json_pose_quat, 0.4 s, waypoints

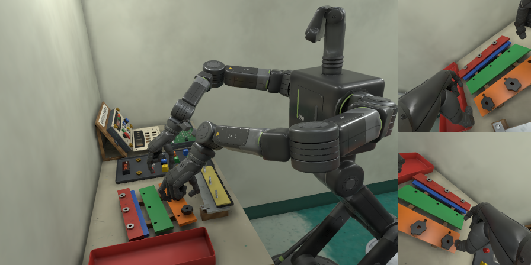R 599 -102 112, 1 7 -100, 100 8 1, 35, tips 15 13 125, 15 82 125, 6 43 74, -10 40 66, -21 39 59. L 566 112 111, 1 0 -100, -100 -7 -1, 34, tips 16 -13 112, 15 -81 112, 6 -43 74, -10 -41 66, -21 -39 59. Base. Camera 653 870 637, -19 -90 -38, -97 23 -7
{"right": {"position": [0.599, -0.102, 0.112], "rotation": [0.020, -0.678, -0.734, -0.026], "gripper": 0.035, "thumb": [0.015, 0.013, 0.125], "index": [0.015, 0.082, 0.125], "middle": [0.006, 0.043, 0.074], "ring": [-0.010, 0.040, 0.066], "little": [-0.021, 0.039, 0.059]}, "left": {"position": [0.566, 0.112, 0.111], "rotation": [0.000, -0.730, 0.684, -0.004], "gripper": 0.034, "thumb": [0.016, -0.013, 0.112], "index": [0.015, -0.081, 0.112], "middle": [0.006, -0.043, 0.074], "ring": [-0.010, -0.041, 0.066], "little": [-0.021, -0.039, 0.059]}, "base": [0.000, 0.000, 0.000]}

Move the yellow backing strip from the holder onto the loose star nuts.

{"right": {"position": [0.492, -0.105, 0.110], "rotation": [0.025, -0.681, -0.731, -0.026], "thumb": [0.015, 0.012, 0.125], "middle": [0.006, 0.044, 0.073], "little": [-0.021, 0.039, 0.058]}, "left": {"position": [0.459, 0.094, 0.108], "rotation": [-0.003, -0.706, 0.709, 0.001], "gripper": 0.031, "thumb": [0.016, -0.016, 0.110], "index": [0.016, -0.078, 0.112], "middle": [0.006, -0.043, 0.073], "ring": [-0.010, -0.041, 0.065], "little": [-0.022, -0.039, 0.059]}, "base": [0.001, 0.000, 0.000]}
